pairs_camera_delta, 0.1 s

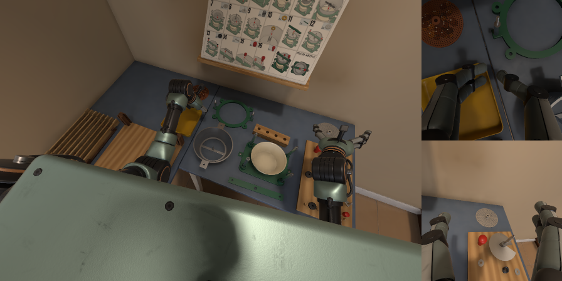R 465 -33 579, 62 -48 62, 78 26 -57, 126, tips 0 -75 146, 12 74 147, -12 74 147. L -49 -165 817, 26 11 96, 75 60 -27, 15, tips 0 16 145, 12 -15 147, -12 -16 147. Base. Head 13 63. Camera 746, 0 -45 -89

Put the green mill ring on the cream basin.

R: position x=+0 y=+0 z=+0 rotation rx=+0.0 ry=+0.0 rz=-0.1 thumb thumb_x=+0 thumb_y=+0 thumb_z=+0 index index_x=+0 index_y=+0 index_z=+0 middle middle_x=+0 middle_y=+0 middle_z=+0 | L: position x=+0 y=+0 z=+0 rotation rx=+0.0 ry=-0.1 rz=+0.0 grip=-1 thumb thumb_x=+0 thumb_y=+0 thumb_z=+0 index index_x=+0 index_y=+0 index_z=-1 middle middle_x=+0 middle_y=+0 middle_z=+0 | base forward=+0 left=+0 turn_left=+0.0
